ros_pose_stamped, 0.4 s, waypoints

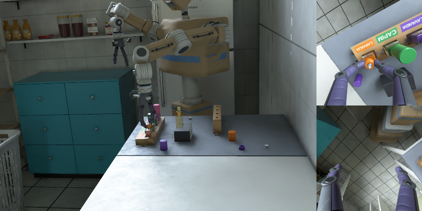R 308 -270 271, 0 0 -100, 0 100 0, 126, tips 0 -74 146, 0 74 147. L 532 328 84, 0 0 -100, -93 -37 0, 18, tips 0 18 145, 0 -16 146. Base. Camera 1321 1584 581, -54 -80 -27, -81 58 -7
right_pose: {position: {x: 0.3083, y: -0.2700, z: 0.2706}, orientation: {x: -0.001, y: -1.000, z: -0.002, w: 0.001}}
right_gripper: {position: 0.1261}
right_thumb: {thumb_x: 0.0000, thumb_y: -0.0744, thumb_z: 0.1461}
right_index: {index_x: 0.0000, index_y: 0.0737, index_z: 0.1467}
left_pose: {position: {x: 0.5323, y: 0.3282, z: 0.0843}, orientation: {x: -0.829, y: 0.559, z: -0.001, w: 0.001}}
left_gripper: {position: 0.0182}
left_thumb: {thumb_x: 0.0000, thumb_y: 0.0183, thumb_z: 0.1453}
left_index: {index_x: 0.0000, index_y: -0.0165, index_z: 0.1458}
base: {forward: 0.0000, left: 0.0000, turn_left: 0.000}

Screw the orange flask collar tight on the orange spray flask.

right_pose: {position: {x: 0.3081, y: -0.2696, z: 0.2709}, orientation: {x: -0.001, y: -1.000, z: -0.001, w: 0.001}}
right_index: {index_x: 0.0000, index_y: 0.0736, index_z: 0.1468}
left_pose: {position: {x: 0.5310, y: 0.3292, z: 0.0850}, orientation: {x: -0.490, y: 0.872, z: 0.000, w: 0.001}}
left_gripper: {position: 0.0030}
left_thumb: {thumb_x: 0.0000, thumb_y: 0.0065, thumb_z: 0.1403}
left_index: {index_x: 0.0000, index_y: 0.0006, index_z: 0.1388}
base: {forward: 0.0000, left: 0.0001, turn_left: 0.000}
